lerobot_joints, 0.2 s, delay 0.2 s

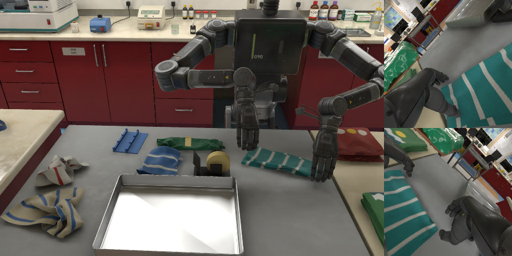R joints 71 38 -74 112 43 -83 65, 494 -106 897, -3 0 -100, 99 10 -3, 43, tips 15 18 124, 21 75 125, 4 76 125, -13 76 122, -28 78 109. L joints 67 39 -79 98 42 -59 48, 540 121 824, 1 0 -100, -95 31 -1, 82, tips 15 -1 126, 21 -98 127, 4 -98 125, -13 -97 121, -28 -98 106. Torso joints 278. Base. Camera 1460 -261 1520, -86 -4 -51, -5 100 0
{"right_j1.pos": 70.8, "right_j2.pos": 37.6, "right_j3.pos": -74.0, "right_j4.pos": 111.9, "right_j5.pos": 42.6, "right_j6.pos": -83.0, "right_j7.pos": 65.0, "right_grip.pos": 45, "right_thumb_x.pos": 14.8, "right_thumb_y.pos": 17.6, "right_thumb_z.pos": 124.1, "right_index_x.pos": 21.2, "right_index_y.pos": 75.4, "right_index_z.pos": 125.4, "right_middle_x.pos": 3.5, "right_middle_y.pos": 75.5, "right_middle_z.pos": 125.4, "right_ring_x.pos": -12.7, "right_ring_y.pos": 76.1, "right_ring_z.pos": 122.0, "right_little_x.pos": -27.9, "right_little_y.pos": 77.8, "right_little_z.pos": 109.2, "left_j1.pos": 66.9, "left_j2.pos": 39.0, "left_j3.pos": -79.3, "left_j4.pos": 98.3, "left_j5.pos": 42.4, "left_j6.pos": -59.3, "left_j7.pos": 47.9, "left_grip.pos": 86, "left_thumb_x.pos": 15.0, "left_thumb_y.pos": -0.6, "left_thumb_z.pos": 126.3, "left_index_x.pos": 21.0, "left_index_y.pos": -97.9, "left_index_z.pos": 126.7, "left_middle_x.pos": 4.0, "left_middle_y.pos": -98.2, "left_middle_z.pos": 125.3, "left_ring_x.pos": -12.9, "left_ring_y.pos": -96.9, "left_ring_z.pos": 121.4, "left_little_x.pos": -27.7, "left_little_y.pos": -97.7, "left_little_z.pos": 105.7, "t1.pos": 277.7, "forward.pos": 0.0, "left.pos": 0.0, "turn_left.pos": 0.0}

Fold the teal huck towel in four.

{"right_j1.pos": 70.2, "right_j2.pos": 39.9, "right_j3.pos": -74.1, "right_j4.pos": 114.5, "right_j5.pos": 44.4, "right_j6.pos": -78.5, "right_j7.pos": 58.8, "right_grip.pos": 46, "right_thumb_x.pos": 14.6, "right_thumb_y.pos": 17.4, "right_thumb_z.pos": 124.1, "right_index_x.pos": 21.2, "right_index_y.pos": 76.4, "right_index_z.pos": 125.4, "right_middle_x.pos": 3.5, "right_middle_y.pos": 76.5, "right_middle_z.pos": 125.4, "right_ring_x.pos": -12.7, "right_ring_y.pos": 76.2, "right_ring_z.pos": 122.0, "right_little_x.pos": -27.9, "right_little_y.pos": 78.8, "right_little_z.pos": 109.2, "left_j1.pos": 69.9, "left_j2.pos": 40.7, "left_j3.pos": -78.5, "left_j4.pos": 99.1, "left_j5.pos": 49.5, "left_j6.pos": -57.6, "left_j7.pos": 38.8, "left_grip.pos": 87, "left_thumb_x.pos": 14.9, "left_thumb_y.pos": 1.6, "left_thumb_z.pos": 124.7, "left_index_x.pos": 21.0, "left_index_y.pos": -97.7, "left_index_z.pos": 125.9, "left_middle_x.pos": 4.0, "left_middle_y.pos": -95.1, "left_middle_z.pos": 125.3, "left_ring_x.pos": -12.7, "left_ring_y.pos": -96.0, "left_ring_z.pos": 121.4, "left_little_x.pos": -27.8, "left_little_y.pos": -97.2, "left_little_z.pos": 106.5, "t1.pos": 277.8, "forward.pos": 0.0, "left.pos": 0.0, "turn_left.pos": 0.0}
